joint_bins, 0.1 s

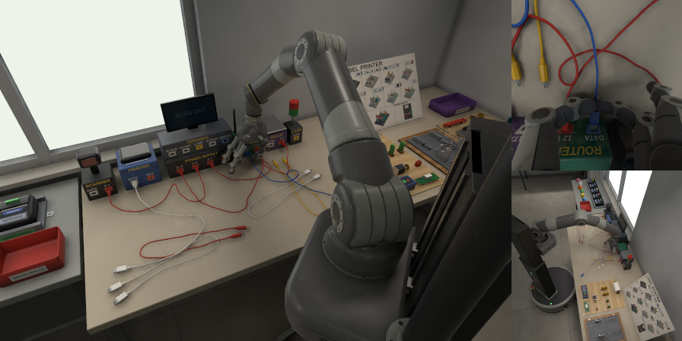R joints 58 62 20 73 -32 57 -104, 544 -458 29, 6 7 -100, 60 79 9, 0, tips 0 -13 158, 30 94 177, 0 7 160, -30 100 174. Torso joints 797. Base. Camera 54 460 816, 35 -69 -63, -90 -44 -2

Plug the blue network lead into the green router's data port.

127 129 128 126 128 129 127 0 128 128 128 128 128 128 128 128 128 128 128 128 128 128 128 128
